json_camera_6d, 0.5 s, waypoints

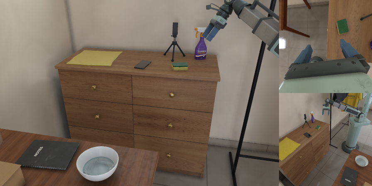R 381 -317 1306, -51 78 36, 3 -40 92, 94. Camera 663, -2 -89 -46
{"arm": {"position": [0.381, -0.317, 1.306], "rotation": [-0.860, -0.475, -0.184, 0.026, -0.401, 0.916], "gripper": 0.094}}

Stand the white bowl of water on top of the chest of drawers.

{"arm": {"position": [0.273, -0.214, 1.169], "rotation": [-0.817, -0.492, -0.300, -0.072, -0.429, 0.900], "gripper": 0.094}}
